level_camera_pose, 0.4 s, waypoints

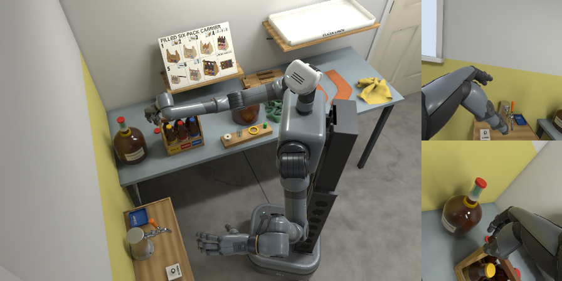R -371 1302 1212, -1 100 -1, -77 0 64, 26, tips 17 25 123, 25 68 125, 6 68 125, -13 40 66. L -53 1108 501, -59 55 59, 81 34 48, 96, tips 17 13 122, 29 -106 123, 6 -107 125, -18 -107 121. Base. Camera 1565, -4 77 63, 100 6 0
R407825553499600499423500564026t500500500i500500500m500500500r500500500 L487777375441555559581534548096t500500500i500500500m500500500r500500500 B500500500

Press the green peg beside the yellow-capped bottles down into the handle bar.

R409825553499600500423500564027r500500499
